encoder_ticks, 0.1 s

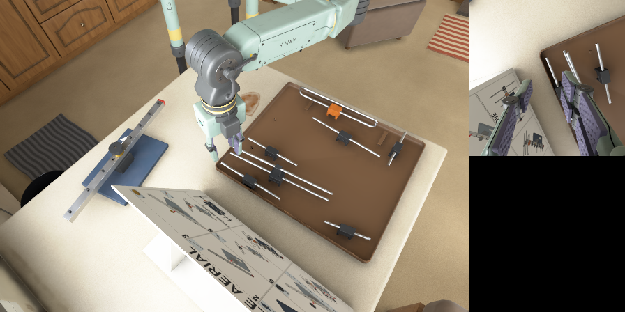R joints -43 94 81 111 83 97 95, 675 -98 125, 0 0 -100, -28 96 -1, 41. Torso joints 617. Base. Camera 1043 -150 671, -53 10 -84, 26 97 -4
1554,3113,2971,3312,2997,3147,3133,41,617,0,0,2048

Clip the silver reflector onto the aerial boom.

1508,3114,2979,3290,3005,3147,3093,41,617,0,0,2048
